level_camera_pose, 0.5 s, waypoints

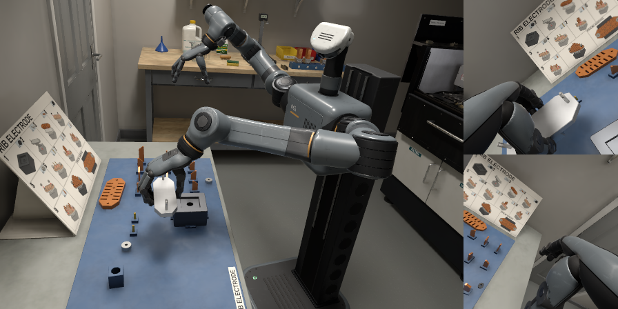R -120 345 1260, 0 100 0, -100 0 -4, 96, tips 17 -13 122, 29 106 123, 6 107 125, -18 107 121. L -128 494 727, 0 100 -2, 98 0 20, 48, tips 17 -12 124, 26 -76 125, 6 -77 125, -15 -76 121. Base. Camera 650, 4 45 89, 100 -9 0
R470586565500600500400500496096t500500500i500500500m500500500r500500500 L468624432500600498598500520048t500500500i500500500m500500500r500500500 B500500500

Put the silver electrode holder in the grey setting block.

L483626459501600497599499515034t502471494i499517497m500510497r500503499
